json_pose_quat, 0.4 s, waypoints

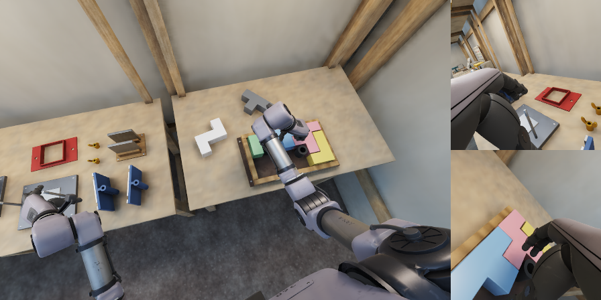R 399 -435 128, -15 3 -99, -18 -98 0, 72, tips 15 3 124, 24 90 126, 5 90 126, -11 40 66, -27 38 59. L 536 424 233, 45 1 -89, -61 -72 -32, 96, tips 15 12 123, 26 -105 124, 5 -106 125, -16 -106 122, -40 -102 103. Base. Camera 210 -25 877, 32 -16 -93, -45 -89 0
{"right": {"position": [0.399, -0.435, 0.128], "rotation": [0.006, -0.993, 0.092, 0.078], "gripper": 0.072, "thumb": [0.015, 0.003, 0.124], "index": [0.024, 0.090, 0.126], "middle": [0.005, 0.090, 0.126], "ring": [-0.011, 0.040, 0.066], "little": [-0.027, 0.038, 0.059]}, "left": {"position": [0.536, 0.424, 0.233], "rotation": [0.090, -0.903, 0.361, -0.215], "gripper": 0.096, "thumb": [0.015, 0.012, 0.123], "index": [0.026, -0.105, 0.124], "middle": [0.005, -0.106, 0.125], "ring": [-0.016, -0.106, 0.122], "little": [-0.040, -0.102, 0.103]}, "base": [0.000, 0.000, 0.000]}

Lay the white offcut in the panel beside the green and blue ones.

{"right": {"rotation": [0.005, -0.993, 0.092, 0.078], "index": [0.024, 0.089, 0.126]}, "base": [0.009, 0.116, 0.054]}
